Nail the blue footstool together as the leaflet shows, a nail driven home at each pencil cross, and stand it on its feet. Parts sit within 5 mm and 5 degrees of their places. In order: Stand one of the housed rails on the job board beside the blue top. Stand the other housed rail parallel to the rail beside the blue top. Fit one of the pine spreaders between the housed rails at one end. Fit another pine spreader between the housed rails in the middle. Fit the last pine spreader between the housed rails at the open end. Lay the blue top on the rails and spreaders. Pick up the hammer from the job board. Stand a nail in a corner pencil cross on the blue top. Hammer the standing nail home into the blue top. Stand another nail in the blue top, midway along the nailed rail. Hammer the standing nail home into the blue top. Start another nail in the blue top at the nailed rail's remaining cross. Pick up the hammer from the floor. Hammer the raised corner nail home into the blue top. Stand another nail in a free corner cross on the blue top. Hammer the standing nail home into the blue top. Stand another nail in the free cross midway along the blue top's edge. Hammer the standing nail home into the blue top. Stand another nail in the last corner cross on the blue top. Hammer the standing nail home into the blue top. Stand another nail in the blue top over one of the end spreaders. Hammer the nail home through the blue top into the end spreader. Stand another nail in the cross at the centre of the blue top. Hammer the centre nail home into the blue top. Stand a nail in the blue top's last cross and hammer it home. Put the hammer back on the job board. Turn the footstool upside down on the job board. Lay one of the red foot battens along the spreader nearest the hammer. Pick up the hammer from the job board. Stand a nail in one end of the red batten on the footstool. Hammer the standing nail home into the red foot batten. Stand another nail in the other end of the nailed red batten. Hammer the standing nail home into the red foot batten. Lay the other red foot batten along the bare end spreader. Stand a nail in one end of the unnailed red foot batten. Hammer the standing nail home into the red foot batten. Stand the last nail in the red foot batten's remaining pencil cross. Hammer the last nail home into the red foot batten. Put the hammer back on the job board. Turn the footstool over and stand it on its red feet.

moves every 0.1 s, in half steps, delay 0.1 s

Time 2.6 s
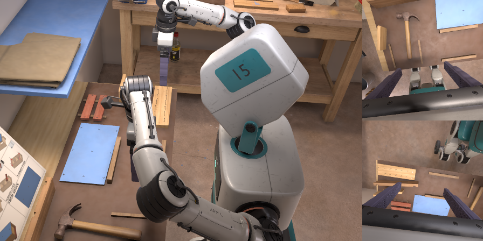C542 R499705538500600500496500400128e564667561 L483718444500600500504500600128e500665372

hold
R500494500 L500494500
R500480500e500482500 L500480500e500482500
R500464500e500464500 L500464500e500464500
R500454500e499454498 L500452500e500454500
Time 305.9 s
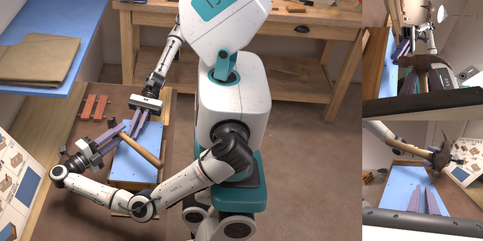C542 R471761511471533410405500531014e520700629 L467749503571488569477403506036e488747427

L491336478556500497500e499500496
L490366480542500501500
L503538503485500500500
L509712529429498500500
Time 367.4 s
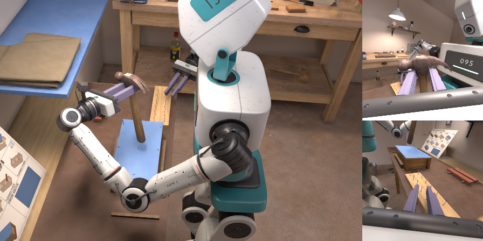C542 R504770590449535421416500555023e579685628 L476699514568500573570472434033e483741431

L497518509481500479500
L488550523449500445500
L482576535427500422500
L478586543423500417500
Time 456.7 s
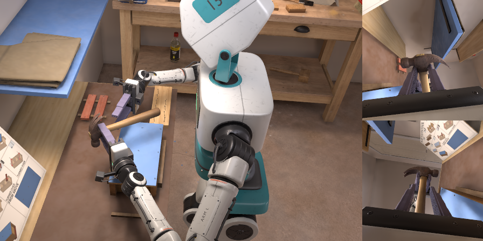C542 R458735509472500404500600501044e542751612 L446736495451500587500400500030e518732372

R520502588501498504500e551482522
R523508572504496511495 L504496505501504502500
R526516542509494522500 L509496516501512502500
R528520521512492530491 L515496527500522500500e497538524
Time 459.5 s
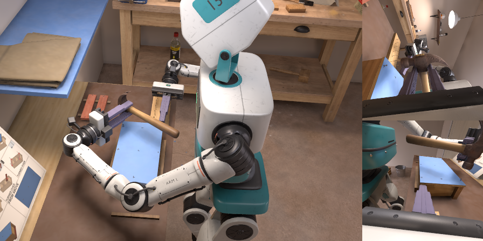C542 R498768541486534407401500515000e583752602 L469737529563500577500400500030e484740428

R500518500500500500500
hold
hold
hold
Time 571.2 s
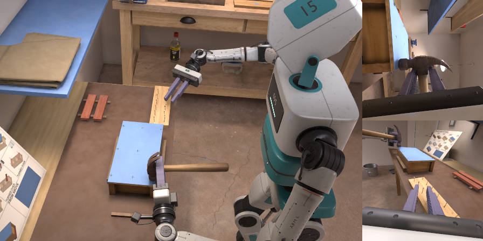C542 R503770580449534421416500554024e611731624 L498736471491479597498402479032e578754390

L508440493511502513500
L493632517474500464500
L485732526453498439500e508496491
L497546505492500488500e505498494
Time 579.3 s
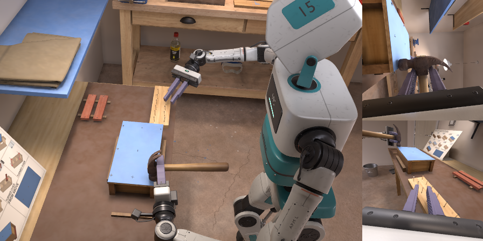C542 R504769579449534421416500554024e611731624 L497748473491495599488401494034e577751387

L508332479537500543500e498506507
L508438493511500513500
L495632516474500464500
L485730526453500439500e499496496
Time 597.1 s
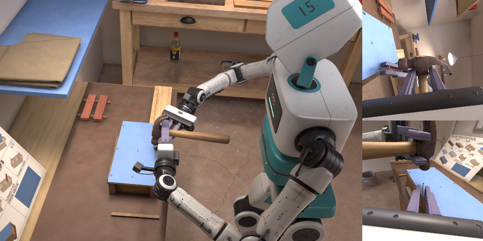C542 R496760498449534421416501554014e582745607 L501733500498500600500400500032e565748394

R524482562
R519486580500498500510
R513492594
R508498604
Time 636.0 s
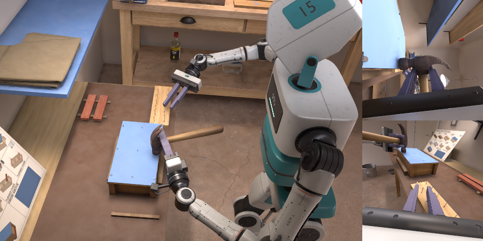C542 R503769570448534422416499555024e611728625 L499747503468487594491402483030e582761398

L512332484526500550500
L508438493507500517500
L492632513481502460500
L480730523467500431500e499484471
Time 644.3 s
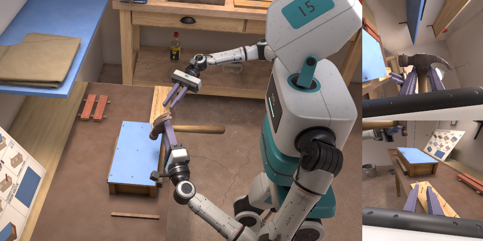C542 R503769570448534422416499555024e611728625 L500733502472476593508403477030e581761398

L497546503496500487500e503498497
L513356481520498548500e503510516
L510328480526500548500
L509438495507500515500
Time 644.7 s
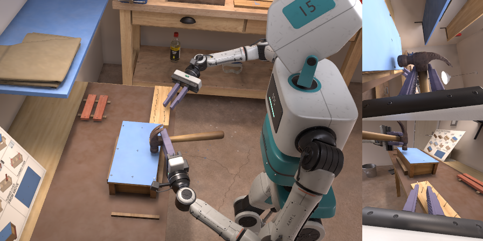C542 R502770570448534422416500555024e611728625 L499731502473473592511404475029e580762401

L492632515479500460500
L482730523467500431500e498484473
L497546503496500487500e502496493
L514360483515498546500e498504507
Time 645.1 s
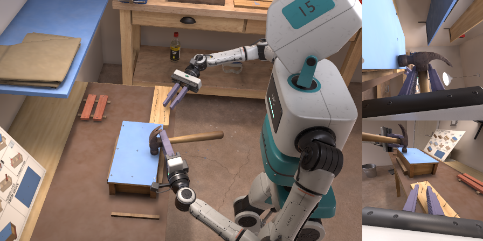C542 R503769570448534422416499555024e611728625 L499750505470489595490402485034e581761398

L510326478526500548500e495510518
L508438493508500518500
L492634515482500462500
L480732523467500431500e498486475
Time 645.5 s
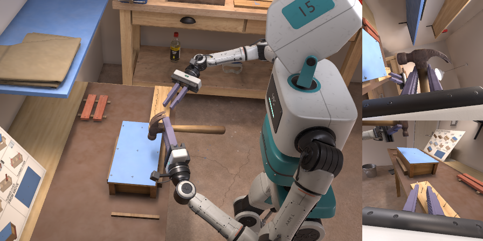C542 R503769570448534422416500555024e611728625 L500732502472475593509403477024e581762399

L497548503494500487500e500496494
L507350475519496546500e502506512
L512326477526500548500e495508518
L509440495507500515500
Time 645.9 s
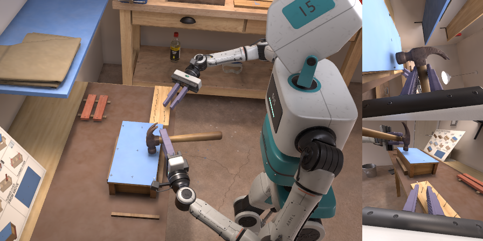C542 R502770570448534422416500555024e611728625 L499731502473474592511404476024e580762400

L490636516480500458500
L480732523467500431500
L499548503496500487500e503498495
L509350481518496545500e495500504
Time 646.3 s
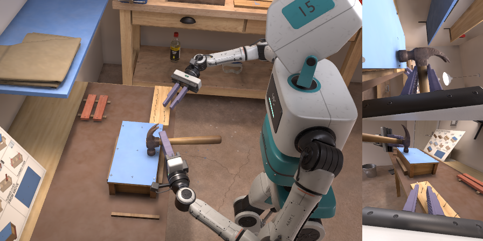C542 R503769570448534422416499555024e611728625 L499751505470488595491402484031e582762399

L510324480521500548500e488502510
L509442495502500514500e492494496
L490636516478500459500e502488474
L482732523467500431500e496484474
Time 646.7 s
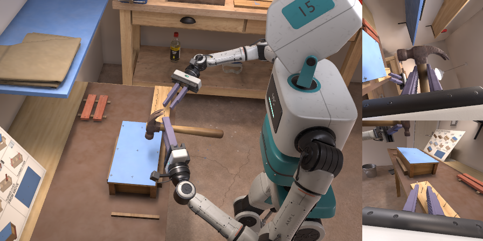C542 R503769570448534422416500555024e611728625 L500732503472476593509403477023e581761398

L496550501493500485500e503498495
L509354481513498542500e495496497
L512362486493502532500e466454452
L510484497458500492500e442400403
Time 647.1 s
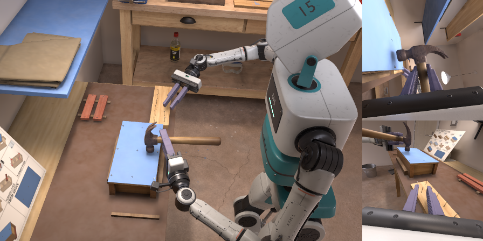C542 R503770570448534422416500555024e611728625 L499732503472477593509403479023e578758395

L501542496463496482500e462420426
L496516495487498493500e486468475
hold
L500496500
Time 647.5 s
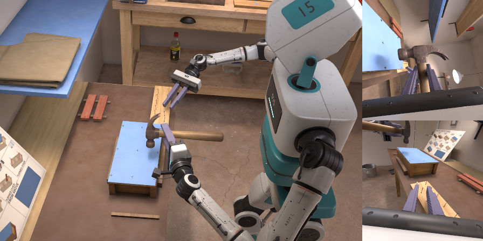C542 R503769570448534422416500555024e611728625 L500737502470500596500400500023e573747386

R501496502 L497498499501498502500
R504478507 L492494501503494501500
R509460508497500497500 L487490500507488502500
R509460489492498488500 L481488500512482505500
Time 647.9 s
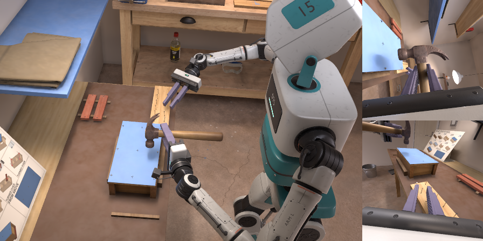C542 R503766571448534422416500555024e612724627 L499737502467499595500400499023e574748386

R506468467486498477500 L472486498514476504500
R502474453483498472500 L468484498516474503500
R501478449482500470500 L470482497516474503500
R501478449481500468500 L472484496514474504500
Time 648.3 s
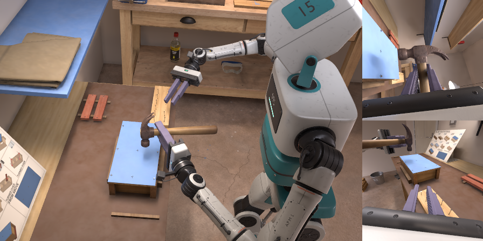C542 R504759564455534417418520553024e607722627 L492734502451488586503401488023e577754390

R501476451480498469500 L473484496514474504500
R503476449480498471500 L478488497511480503500
R503478449482500470500 L483490499509486503500
R503476449482500470500 L491492499505492503500
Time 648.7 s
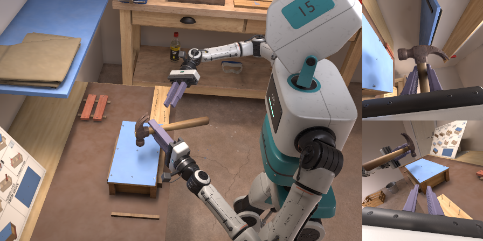C542 R504755553464531412425546548024e602725626 L487732501437479575508402480023e578758395

R501476451480498471503
R501476451480498471500
R499476452481500468515 L501498502
R501474449481500468500
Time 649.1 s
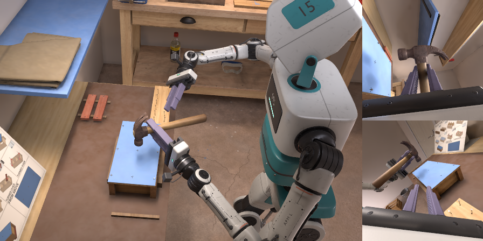C542 R505749542471526408438568539024e596728623 L486731501436478573509403478023e578758395

R501474449480498471527
R501474451480498471500
R499476452482500470500
R499474452482500470500
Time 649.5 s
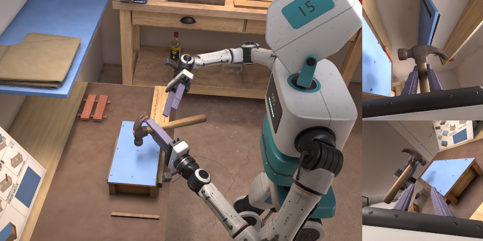C542 R505744531477519404456586527051e590731620 L486731501436478573509403478023e578758395

R499474452482500470500
R501474451480500471500
R501474451480500471500
R499474452482498470500
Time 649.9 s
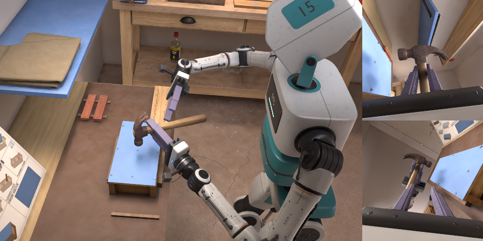C542 R505738520481509402478597514051e585734616 L486731501436478573509403478023e578758395

R498476454483498472500
R499480463484500476500
R499484471488500483500
R501492483495500491500
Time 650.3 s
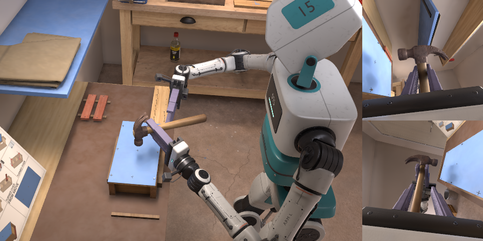C542 R504734511483501401497600501051e581737613 L486731501436478573509403478023e578758395

R501498496499500496500
hold
hold
R496498480500500500497
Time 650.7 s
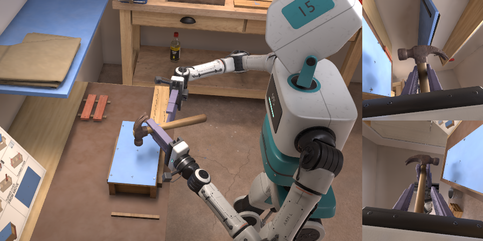C542 R504733509483500401500600500051e581737613 L486731501436478573509403478023e578758395

R490498461501498502495
R489498451
R489500451
R490500457
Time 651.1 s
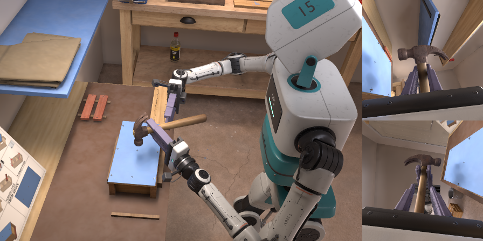C542 R502733501484500401499600500046e575739608 L486731501436478573509403478023e578758395

R495500464
R497500478
hold
hold
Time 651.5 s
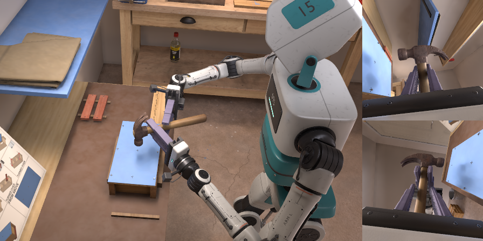C542 R501733495484500401499600500046e572739605 L486731501436478573509403478023e578758395

R501498502500500500460
R502498499500500500460
R500498500500500500460
R500500500500500500460
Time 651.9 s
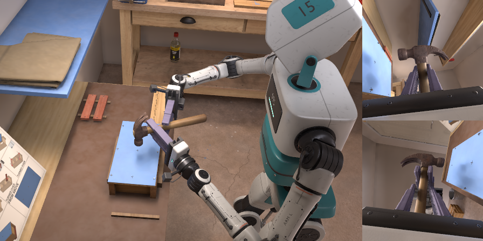C542 R501733495484500401500600500026e572739605 L486731501436478573509403478023e578758395

R500500500500500500475
hold
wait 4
L502498499500500500527
hold
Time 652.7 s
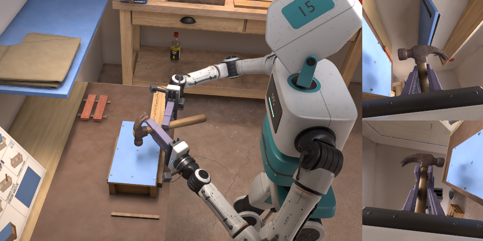C542 R501733495484500401500600500025e572739605 L486731501436478573509403478023e578758395

hold
hold
hold
L500504500
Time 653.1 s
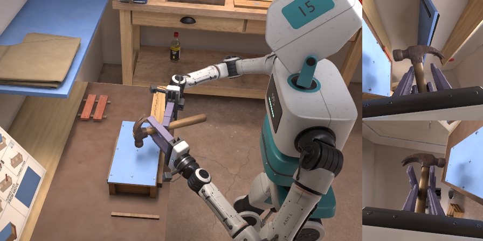C542 R501733495484501401501600501026e572739605 L486731501436478573509403478050e578758395

hold
hold
hold
hold
L498502501496506499500
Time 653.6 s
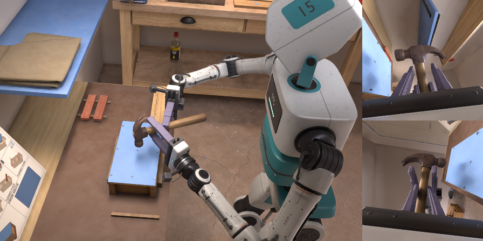C542 R501733495484501401501600501025e572739605 L486731501436478573509403478050e578758395

L496504499491514497497
L495506497488520495500
L494508495486526494500
L494508494486528494500
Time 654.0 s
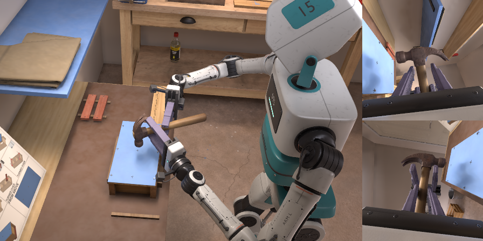C542 R501733495484501401501600501025e572739605 L485733501446486583503401486047e574753392

L494508494486526494500
L494508495486524496500
L494504495489520497500
L495502497492512496500
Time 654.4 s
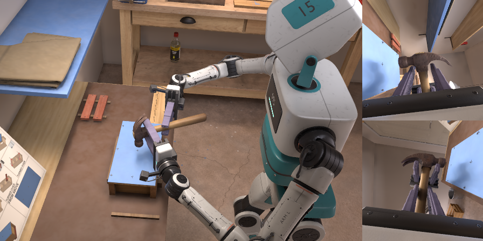C542 R501733495484501401501600501025e572739605 L484734499462496592498400495047e568749392

L493500498
L496500499498502501500
hold
L500500500500500500500
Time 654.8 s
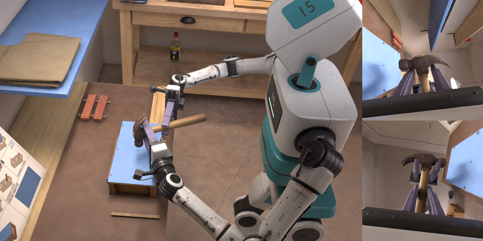C542 R501733495484501401501600501025e572739605 L483734499464498593497400497047e566748392

L502500499500500500460
L502500499500500500460
L500500500500500500460
hold
L500500500500500500462
hold
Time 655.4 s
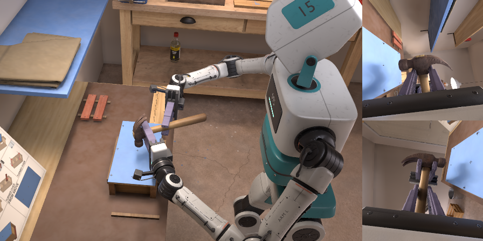C542 R501733495484501401501600501025e572739605 L483734499464498593497400497031e566748392

hold
hold
hold
hold
L500502500
hold
hold
hold
R502496499499500503521
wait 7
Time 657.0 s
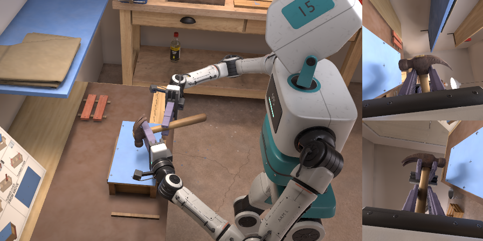C542 R501733495484501401501600501026e572739606 L483734499464498593497400497031e567748392

hold
R501504502
R501502502 L503492501
hold
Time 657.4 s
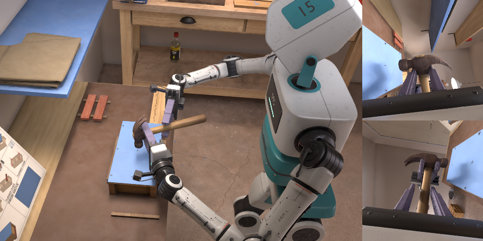C542 R501733495484501401500600501046e572739605 L482735499464499593497400497031e567748392

R502500514
R506500538
R511500560
R514500569
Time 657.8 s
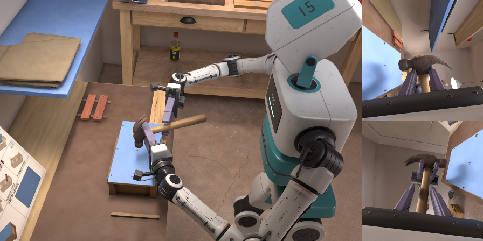C542 R502733500484501401500600501046e576738609 L483735499464498593497400497031e567748392

R513498580
R512500591
R511502595501500504500 L513496502
R509506589503500510500 L536492507499504503500
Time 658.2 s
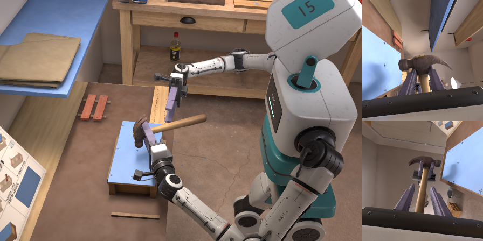C542 R504733519484501401500600501046e585734617 L483735499464498593497400497031e567748391

R506514572509498516500 L561490512497506503500
R503524549514498525500 L578488515497508503500e520484464
R501532535518500530500 L572500515497508505500e521492472
R500534534519502532500 L543520509499506503500
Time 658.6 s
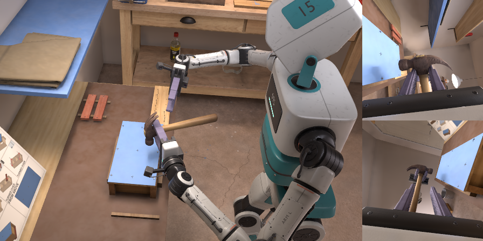C542 R505737533483506402485598509046e589731620 L496733502468500595499400500031e571746385

R498532534519502534500 L516526503
R498532534521500533500 L503512501500502500500
R500532534520500531500
R500530534519500532500 L500496500
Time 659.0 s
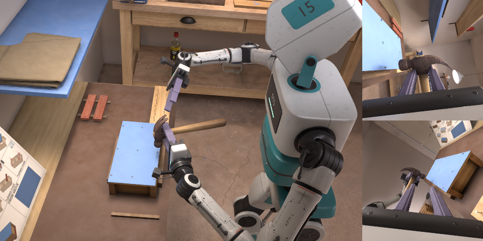C542 R505744540480516403461589523046e593730621 L500737503470500596500400500031e573748386

R500530534519500532500
R500530534519502532500
R498532534519502534490
R499530536521500533500
